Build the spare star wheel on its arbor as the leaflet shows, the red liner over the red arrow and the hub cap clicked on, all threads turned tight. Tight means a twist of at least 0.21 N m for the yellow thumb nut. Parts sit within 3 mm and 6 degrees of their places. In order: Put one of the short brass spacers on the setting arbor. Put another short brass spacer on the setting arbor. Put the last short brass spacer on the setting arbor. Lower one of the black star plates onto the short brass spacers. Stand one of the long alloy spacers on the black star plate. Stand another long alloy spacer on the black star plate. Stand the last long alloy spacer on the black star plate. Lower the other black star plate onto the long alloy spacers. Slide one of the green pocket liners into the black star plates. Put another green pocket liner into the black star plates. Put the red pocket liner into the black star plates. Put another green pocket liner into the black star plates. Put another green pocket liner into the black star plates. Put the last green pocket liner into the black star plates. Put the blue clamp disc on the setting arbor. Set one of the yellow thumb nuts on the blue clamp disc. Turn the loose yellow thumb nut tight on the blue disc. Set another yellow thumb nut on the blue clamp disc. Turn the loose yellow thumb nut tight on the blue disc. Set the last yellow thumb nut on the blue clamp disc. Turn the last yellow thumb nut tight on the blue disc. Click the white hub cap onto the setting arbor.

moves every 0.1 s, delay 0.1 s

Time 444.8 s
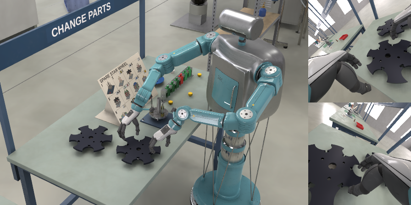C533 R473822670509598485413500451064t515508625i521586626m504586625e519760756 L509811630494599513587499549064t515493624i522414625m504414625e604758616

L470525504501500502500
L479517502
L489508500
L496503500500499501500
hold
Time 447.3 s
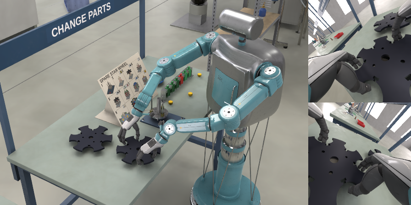C533 R473830671509599485413500451064t515508625i521586626m504586625e521764754 L495830632492599515587500550064t515493624i522414625m504414625e591766631

Rt500504500i500495500m500495500 Lt500495500i500505500m500505500
Rt500504500i500495500m500495500 Lt500496500i500505500m500505500
Ri500495500m500495500 Lt500496500i500505500m500505500
Rt500503500i500495500m500495500 Lt500496500i500505500m500505500
Rt500504500i500495500m500495500 Lt500496500i500505500m500505500
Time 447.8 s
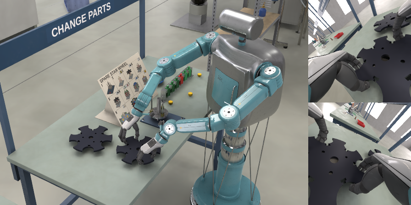C533 R473830671509599485413500451050t515514625i521578626m504577626e521764754 L495830632492599515587500550048t515485624i522423625m504422625e591766631

Rt500504500i500495500m500499500 Lt500496500i500505500m500505500
Rt500504500i500494500m500501500 Lt500499500i500501500m500499500
Rt500505499i500496499m500497499 Lt501488498i499507499m500502499
Rt501517497i500490498m500493498 Lt502477495i499514497m500506498
Rt502527493i499483495m500490497 Lt502470492i499519495m500510497
Rt502530492i499481495m500490497 L500500500
Rt502530492i500480495m501488497 Lt503470492i500520495m500512497
Ri500480495
hold
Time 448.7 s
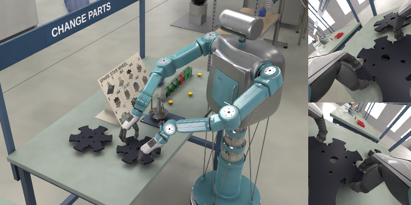C533 R473830671509599485413500451040t515518624i521573625m504574625e521764754 L495830632492599515587500550040t515481624i521427625m504426625e591766631

Rm500489497 Lm500511497
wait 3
R501494500 L500495500
R501484500 L500485500
R500472501 L500472502500501501500
R501462504e489480514 L501461505
R502456507e487477517 L501455507
